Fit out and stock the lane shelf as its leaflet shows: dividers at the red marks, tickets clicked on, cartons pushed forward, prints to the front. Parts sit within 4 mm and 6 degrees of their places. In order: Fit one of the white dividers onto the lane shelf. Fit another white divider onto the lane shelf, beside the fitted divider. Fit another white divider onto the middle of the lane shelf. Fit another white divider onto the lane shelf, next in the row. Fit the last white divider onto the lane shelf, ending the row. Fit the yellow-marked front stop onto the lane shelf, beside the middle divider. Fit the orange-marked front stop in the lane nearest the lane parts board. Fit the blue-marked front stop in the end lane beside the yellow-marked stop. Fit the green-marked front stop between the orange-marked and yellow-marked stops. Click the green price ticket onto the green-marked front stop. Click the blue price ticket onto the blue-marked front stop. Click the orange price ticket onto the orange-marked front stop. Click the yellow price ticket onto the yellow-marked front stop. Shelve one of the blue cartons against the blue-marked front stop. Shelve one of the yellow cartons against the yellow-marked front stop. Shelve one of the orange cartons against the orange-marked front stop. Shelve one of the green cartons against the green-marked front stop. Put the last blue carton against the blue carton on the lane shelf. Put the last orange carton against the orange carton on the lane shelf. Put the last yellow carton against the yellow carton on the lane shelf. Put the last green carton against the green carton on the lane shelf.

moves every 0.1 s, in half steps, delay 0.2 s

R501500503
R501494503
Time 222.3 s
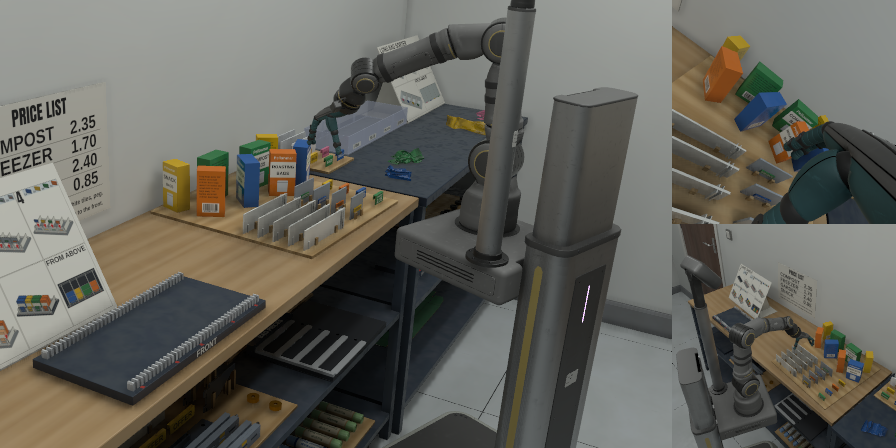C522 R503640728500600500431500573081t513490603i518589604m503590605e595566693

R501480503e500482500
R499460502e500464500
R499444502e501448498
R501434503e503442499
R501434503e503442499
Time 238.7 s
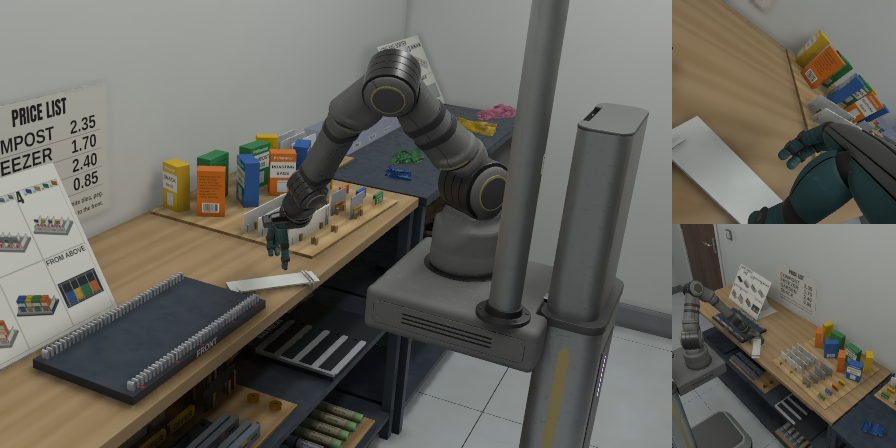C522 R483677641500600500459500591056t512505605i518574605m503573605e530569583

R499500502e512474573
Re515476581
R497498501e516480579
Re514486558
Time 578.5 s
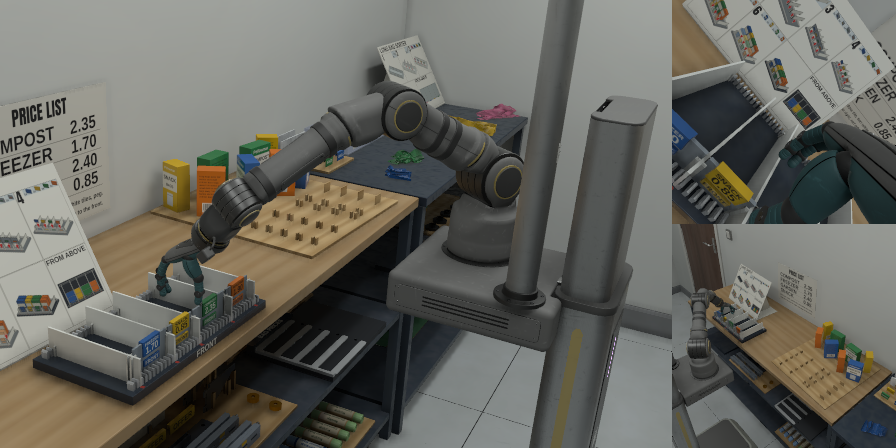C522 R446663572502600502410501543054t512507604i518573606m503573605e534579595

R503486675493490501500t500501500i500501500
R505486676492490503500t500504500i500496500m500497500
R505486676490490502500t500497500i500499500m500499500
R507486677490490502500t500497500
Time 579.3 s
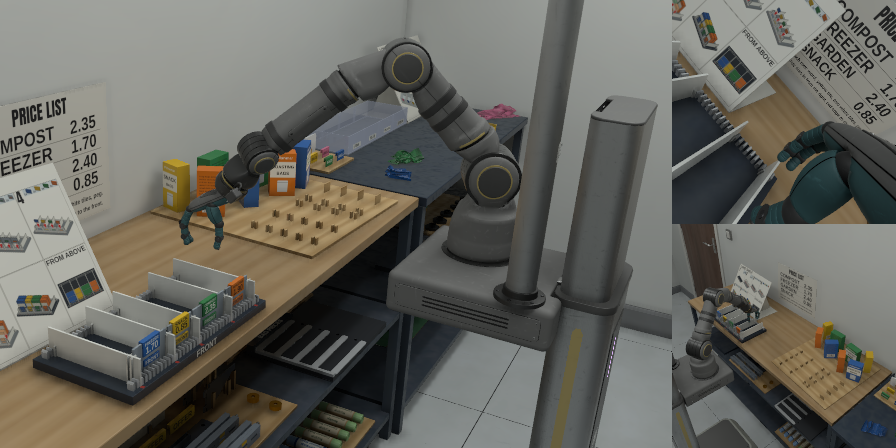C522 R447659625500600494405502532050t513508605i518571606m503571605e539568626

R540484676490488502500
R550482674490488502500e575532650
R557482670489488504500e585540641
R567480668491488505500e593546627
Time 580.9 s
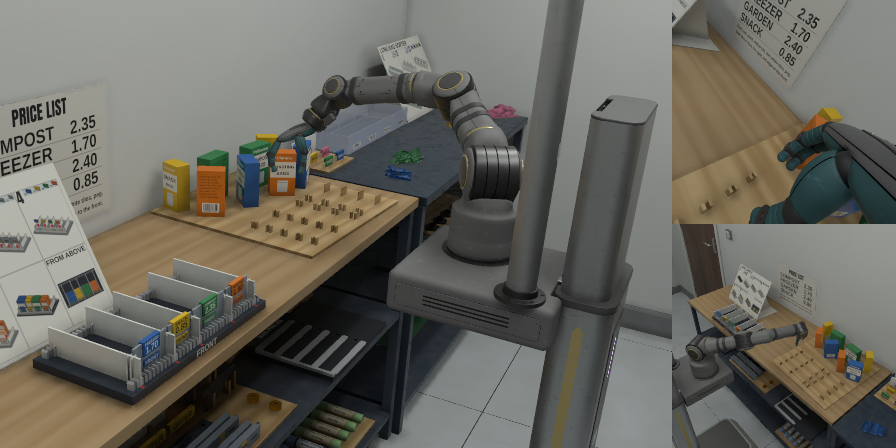C522 R484651717498597476400500510051t513508605i518571606m503571605e571596679

hold
hold
hold
hold
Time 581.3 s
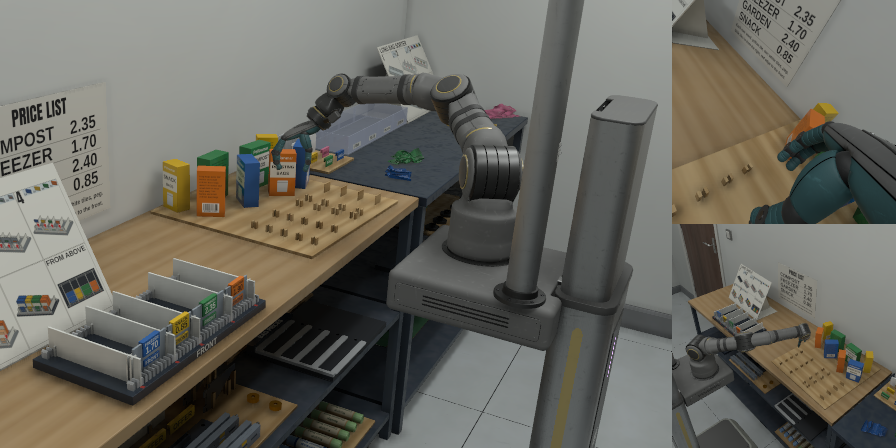C522 R485651719498597476400500510051t513508605i518571606m503571605e571596680

hold
R498498499
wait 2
R498498499 B501498500
B504491500
B509481500
B514470500
B518460500
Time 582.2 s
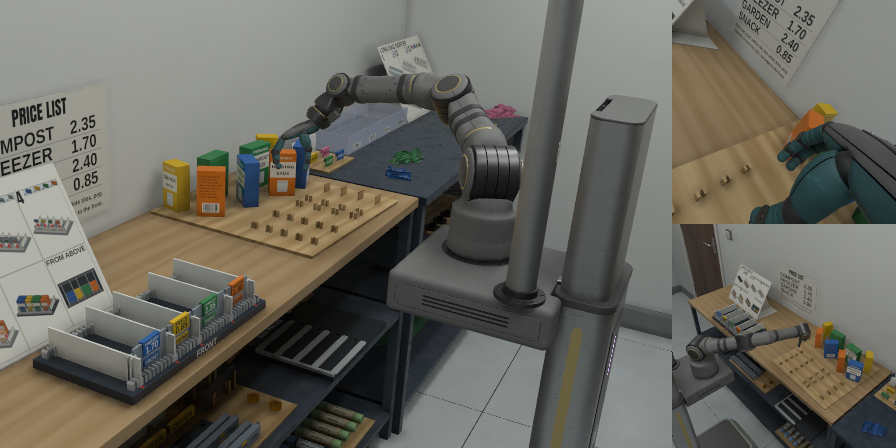C522 R485650720498597476400500510051t513508605i518571606m503571605e571596684

B521453500
B524447500
B526442501
B528438501
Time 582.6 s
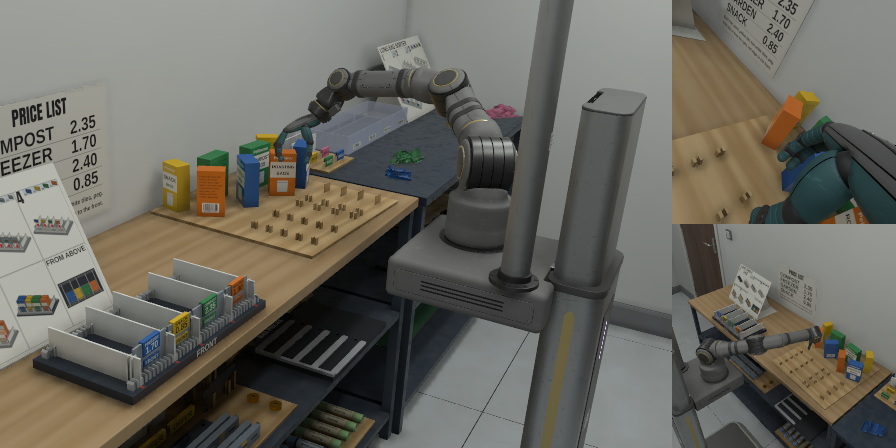C522 R485650740498597476400500510051t513508605i518571606m503571605e571596704

B528437500
B528438500
B527442500
B525446500
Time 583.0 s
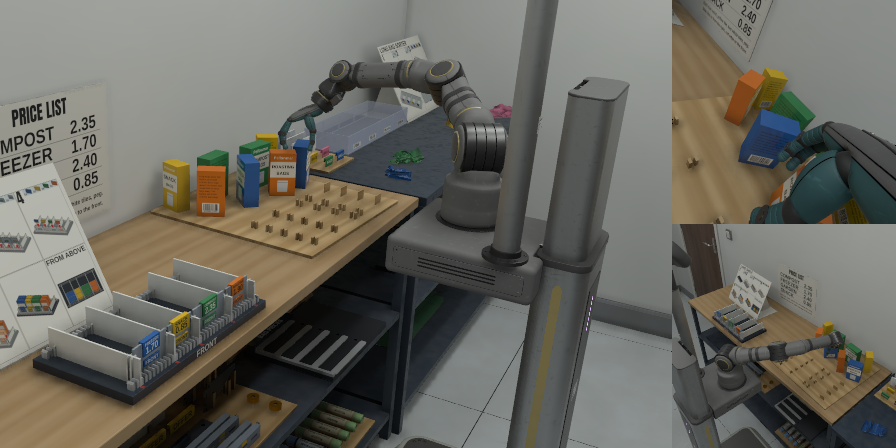C522 R486651769498597476400500510051t513508605i518571606m503571605e572596733

B522452500
B518460500
B514469500
B509479500
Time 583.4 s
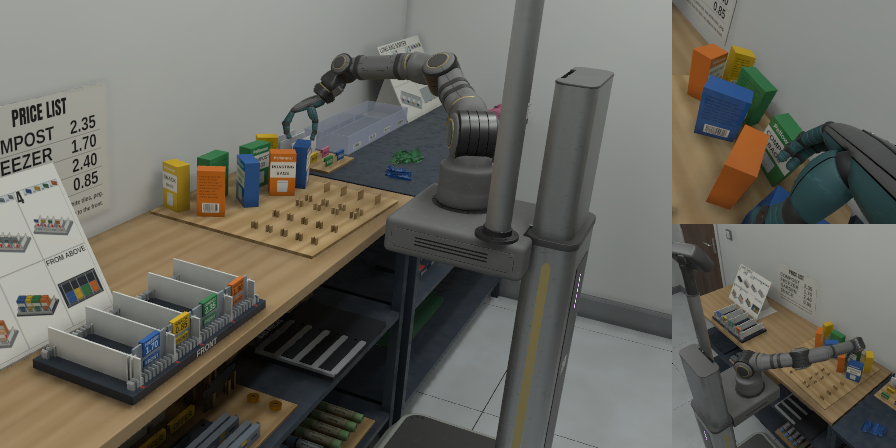C522 R487651793498597476400500510051t513508605i518571606m503571605e573596756

B505489501
hold
hold
hold
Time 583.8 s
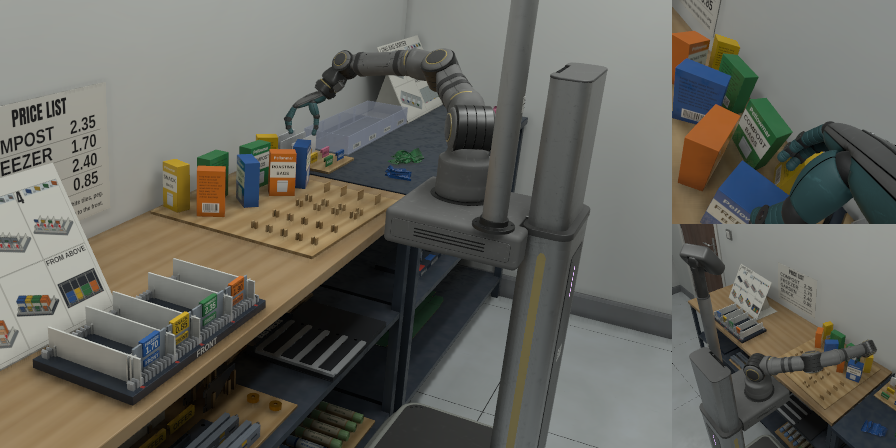C522 R487651801498597476400500510051t513508605i518571606m503571605e573596762

hold
R502514501
R504528500
R504542500
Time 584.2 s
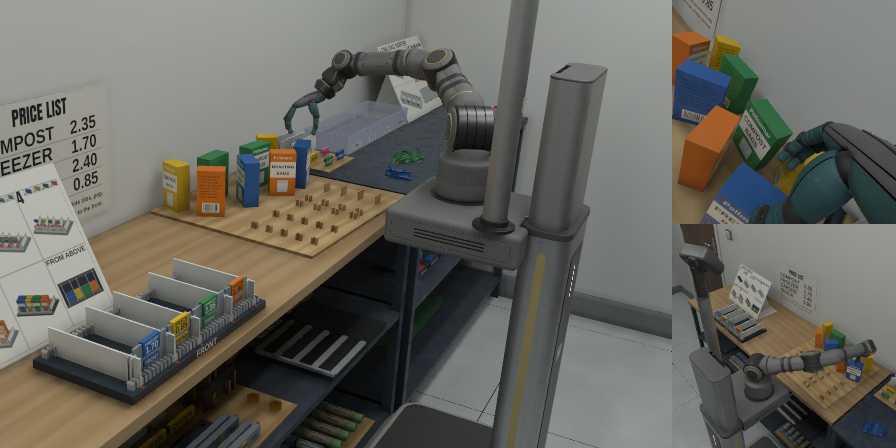C522 R487651801498597476400500510051t513508605i518571606m503571605e573596762

R504550500
R502550501
R502544501500502500500
R500530500
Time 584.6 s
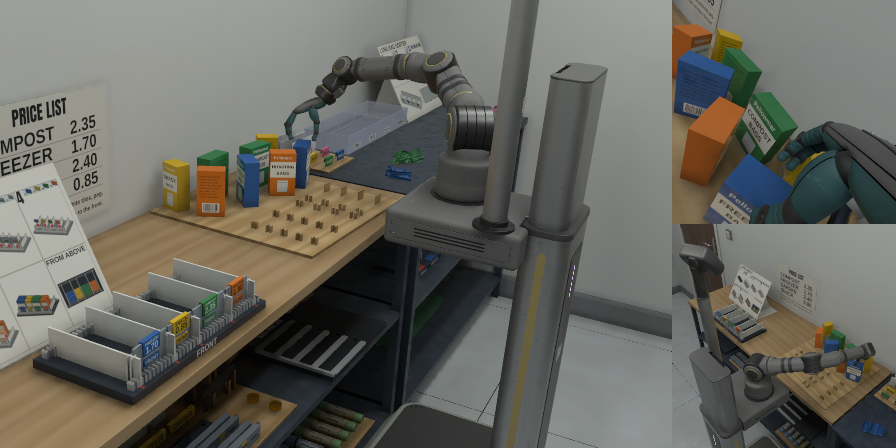C522 R487657801498597476400500509051t513508605i518571606m503571605e573599763

R500518500
hold
hold
hold
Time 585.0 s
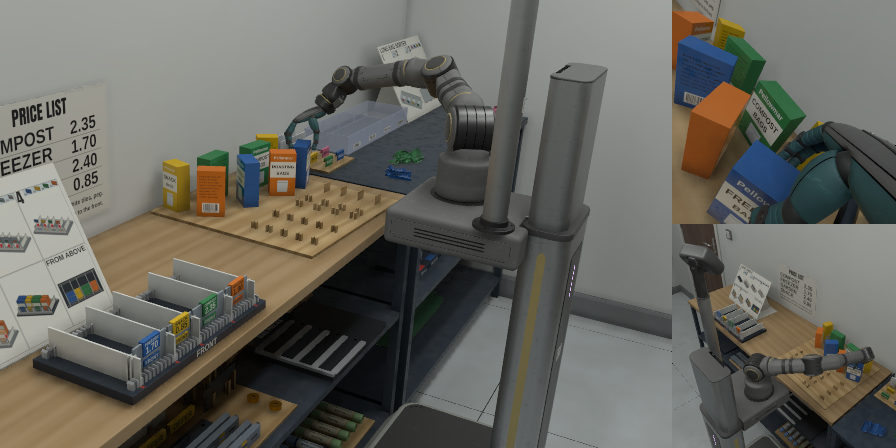C522 R487662801498597476401500510051t513508605i518571606m503571605e574600763

hold
Rt500505500i500496500m500495500
hold
Ri500496500m500495500
Rt500504500i500495500m500495500
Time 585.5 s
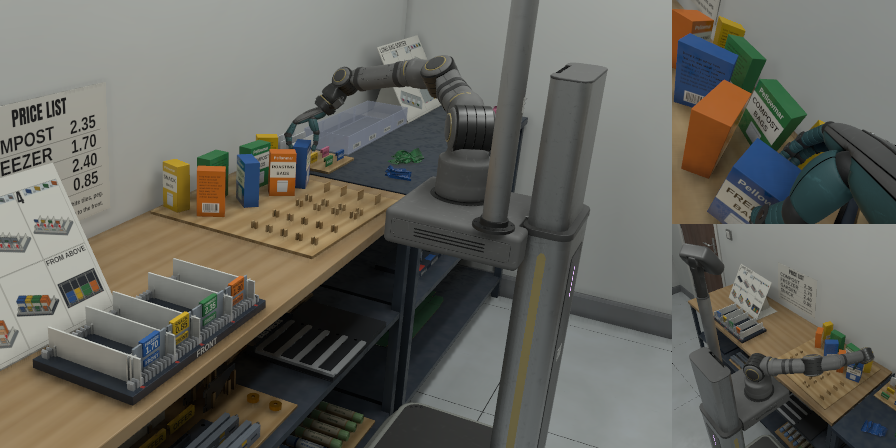C522 R487662801498597476401500510045t513511605i518568606m503568605e574601763

Rt500504500i500495500m500495500
Rt500504500i500495500m500495500
Rt500499500i500494500m500501500
Rt500504499i500497499m500499499
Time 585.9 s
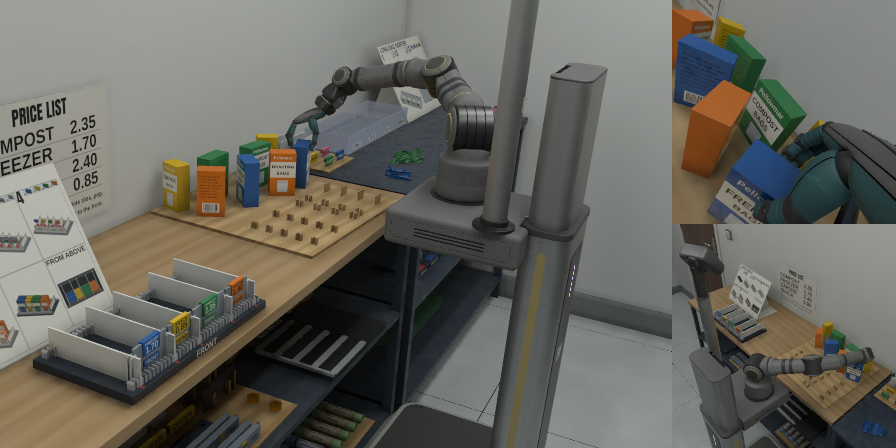C522 R487662801498597476401500510038t513513605i518564606m503563605e574600763

Rt501512498i500494498m500497499
Rt501519496i500490497m500494498
R500490500i500489498m500494499
R500474500t501518497i499488498m500493499
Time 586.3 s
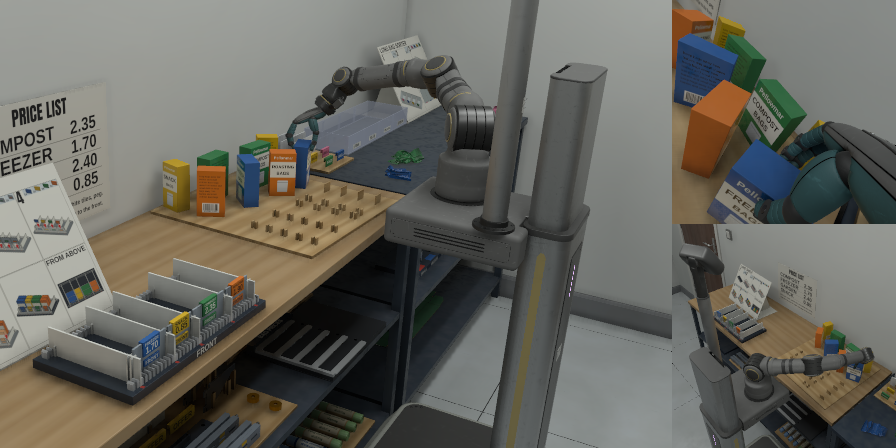C522 R487662801498597476401500510035t513515604i518562605m503563605e574601763

R500448500
R500420500
R503394499t502518496
R503374497
